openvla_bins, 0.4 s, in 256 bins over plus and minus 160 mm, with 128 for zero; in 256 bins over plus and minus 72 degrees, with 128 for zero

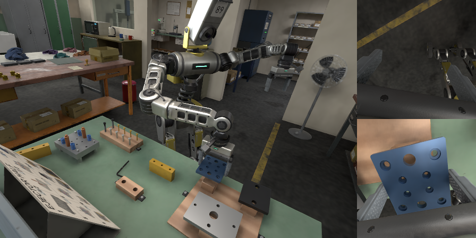R 136 190 737, -8 88 47, -87 -30 40, 98. L 537 -166 1031, -9 88 48, -96 6 -28, 110. Base. Camera 590, 9 -88 -47

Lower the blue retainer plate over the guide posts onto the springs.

128 128 128 128 128 128 203 128 128 128 128 128 128 255 128 128 119
